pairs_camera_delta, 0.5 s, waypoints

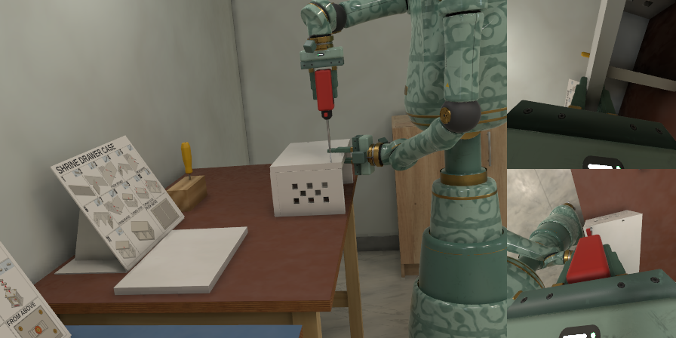R 192 -201 1621, 11 97 22, -97 6 23, 42. L 235 -41 1802, -87 0 49, 11 97 20, 17. Base. Camera 1297, -11 -97 -21

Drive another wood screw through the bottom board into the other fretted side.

R: position x=+1 y=+11 z=+3 rotation rx=-0.1 ry=+0.0 rz=+0.0 grip=-10 | L: position x=+0 y=+2 z=+1 rotation rx=-0.4 ry=+0.3 rz=-0.9 grip=-17 | base forward=+0 left=+0 turn_left=+0.0
